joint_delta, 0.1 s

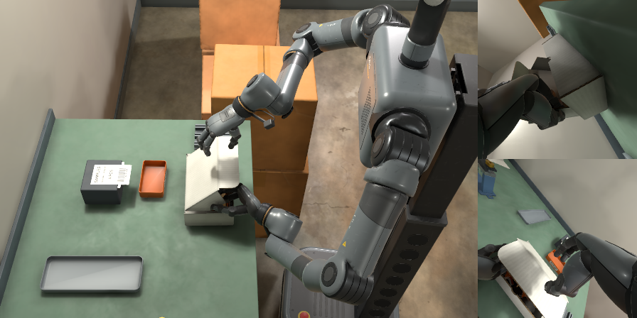R joints 39 40 -63 124 17 -76 55, 494 9 215, 10 -2 -100, 89 45 8, 55, tips 17 11 123, 27 82 124, 6 83 124, -13 40 67. L joints 17 53 -74 94 -95 -49 62, 489 119 97, 98 20 -9, -21 97 -8, 0, tips 17 -34 123, 24 -48 124, 6 -52 123, -13 -55 120. Torso joints 812. Base. Camera 346 978 1332, 6 -64 -77, -99 -13 3

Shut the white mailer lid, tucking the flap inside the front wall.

R529451519457572420528501t500500500i500500500r500500499 L501500499497502505500500t502488496i499516492m500502499r500500500
